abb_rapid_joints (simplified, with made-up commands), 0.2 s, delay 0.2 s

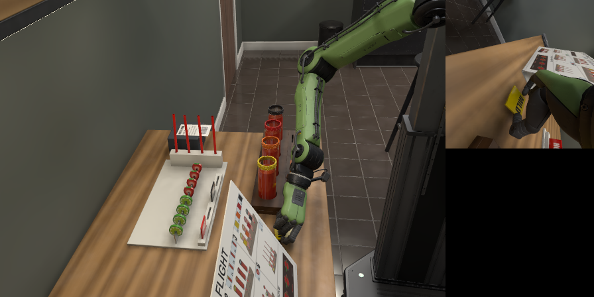R joints -32 48 93 -24 18, 334 -493 851, 11 -49 -87, 98 22 0, 28, tips 16 18 107, 16 76 108, 6 45 64, -10 42 57. Torso joints 850. Base. Camera 1122 -430 1644, -81 -21 -55, -21 98 -6
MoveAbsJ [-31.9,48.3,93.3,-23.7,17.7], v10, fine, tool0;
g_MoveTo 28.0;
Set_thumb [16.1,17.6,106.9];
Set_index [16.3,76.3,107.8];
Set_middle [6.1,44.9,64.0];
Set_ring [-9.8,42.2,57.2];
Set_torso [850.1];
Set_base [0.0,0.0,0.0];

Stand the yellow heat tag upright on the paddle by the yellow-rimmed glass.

MoveAbsJ [-32.1,49.5,95.4,-28.2,21.2], v100, fine, tool0;
g_MoveTo 12.7;
Set_thumb [16.0,21.2,105.7];
Set_index [17.0,70.4,106.0];
Set_middle [6.1,45.0,63.9];
Set_ring [-9.8,41.4,57.7];
